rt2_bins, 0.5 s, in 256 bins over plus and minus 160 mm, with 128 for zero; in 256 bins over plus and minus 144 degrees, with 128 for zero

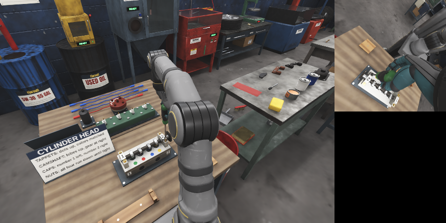R 452 -165 309, 37 -2 -93, -93 7 -37, 31, tips 12 17 105, 20 60 105, 5 61 105. Base. Camera 10 112 754, 64 -41 -65, -54 -84 0

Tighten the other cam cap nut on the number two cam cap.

0 128 128 129 128 128 169 131 128 121 128 128 133 128 128 133 128 128 128 128
